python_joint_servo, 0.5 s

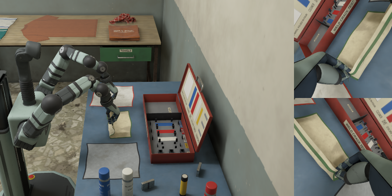R joints 149 19 57 87 69 -41 -30, 479 -109 94, -31 1 -95, 94 14 -31, 0, tips 13 36 103, 19 44 106, 4 34 101, -10 38 103. L joints 149 19 60 91 69 -39 -26, 470 97 88, -30 0 -95, -95 14 30, 0, tips 13 -39 103, 19 -45 106, 4 -39 103, -10 -38 102. Torso joints 456. Base. Camera 528 -1606 1132, 8 85 -52, 100 -8 3
right.servo_j([2.606, 0.327, 1.000, 1.518, 1.201, -0.718, -0.524])
right.gripper.move(0.000)
right.move_thumb(0.013, 0.036, 0.103)
right.move_index(0.019, 0.044, 0.106)
right.move_middle(0.004, 0.034, 0.101)
right.move_ring(-0.010, 0.038, 0.103)
left.servo_j([2.603, 0.333, 1.045, 1.581, 1.200, -0.676, -0.457])
left.gripper.move(0.000)
left.move_thumb(0.013, -0.039, 0.103)
left.move_index(0.019, -0.045, 0.106)
left.move_middle(0.004, -0.039, 0.103)
left.move_ring(-0.010, -0.038, 0.102)
torso.move(0.456)
base.move(0.000, 0.000, 0.000)

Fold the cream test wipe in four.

right.servo_j([2.644, 0.333, 1.008, 1.547, 1.236, -0.773, -0.522])
right.move_thumb(0.018, 0.068, 0.083)
right.move_index(0.015, 0.018, 0.092)
right.move_middle(0.005, 0.031, 0.099)
left.servo_j([2.633, 0.345, 1.058, 1.610, 1.230, -0.732, -0.448])
left.move_thumb(0.018, -0.070, 0.083)
left.move_index(0.015, -0.020, 0.093)
left.move_middle(0.004, -0.032, 0.100)
left.move_ring(-0.010, -0.039, 0.102)
